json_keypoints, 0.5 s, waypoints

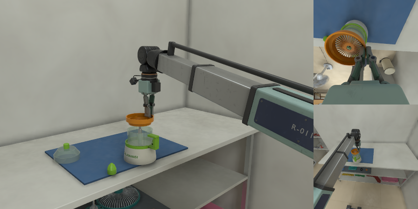R 846 -127 183, 0 0 -100, 10 -100 0, 3. Base. Camera 61 571 446, 71 -67 -21, -68 -73 1
{"arm": {"points": [845.2, -127.0, 303.3, 844.4, -116.0, 183.3, 846.6, -138.4, 183.3]}, "base": [0.0, 0.0, 0.000]}

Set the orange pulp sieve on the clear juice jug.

{"arm": {"points": [844.8, -126.4, 271.9, 844.2, -116.6, 151.9, 846.1, -136.5, 151.9]}, "base": [-0.2, 0.0, 0.000]}
